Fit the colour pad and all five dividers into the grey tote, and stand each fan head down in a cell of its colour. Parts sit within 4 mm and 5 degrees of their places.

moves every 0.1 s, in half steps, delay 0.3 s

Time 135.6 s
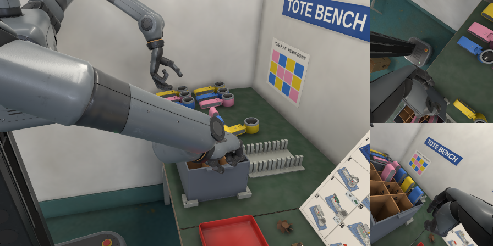C530 R524611387528594521573465559018t517529623i525564624m506564624r487541566e444521315 L486600509575565485566425504045t517484624i526423625m506422625r487460567e396513546

L469574601554548513500e506526508
L469580595552546512500e509528508
L469584592552546512500e510534510
L469584590551544511500e513534510
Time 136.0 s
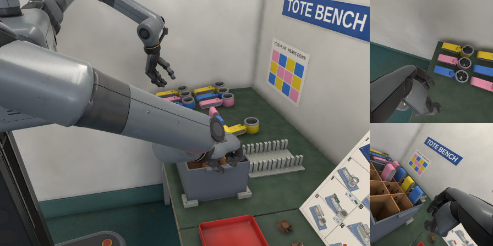C530 R524611387528594521573465559018t517529623i525564624m506564624r487541566e444521315 L478612532562577489563442449045t517484624i526423625m506422625r487460567e394517548

L470580585548542511500e513540510
L473576580545540511500
L475566568538534509500
L481552554531528505500
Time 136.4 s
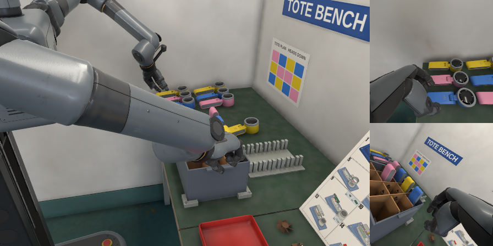C530 R524611387528594521573465559018t517529623i525564624m506564624r487541566e444521315 L471630552554584500543472414045t517484624i526423625m506422625r487460567e396525550

L486538540524522504500
L489526528516514504500
L495514514509506503500
hold
